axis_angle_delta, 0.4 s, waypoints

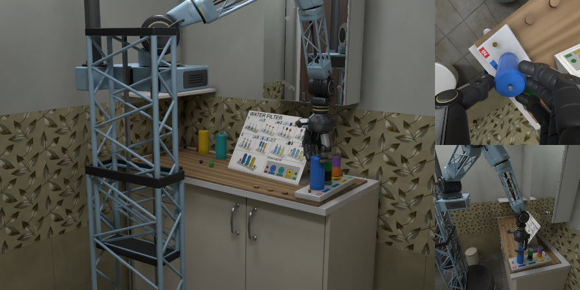R 516 -401 1026, 0 1 -100, 67 74 1, 49, tips 0 -33 175, 30 26 176, 0 40 178, -30 26 176. Base. Camera -1355 -1179 1493, 81 54 -20, 56 -83 0

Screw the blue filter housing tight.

position: -0.1 0.3 0.0; rotation: -0.01 0.01 -1.00 46.3; gripper: 3.4; thumb: 0.0 1.9 -0.6; index: 0.0 -0.3 -0.1; middle: 0.0 -2.3 -0.4; ring: 0.0 -0.6 -0.1
base: 0.0 0.0 0.0
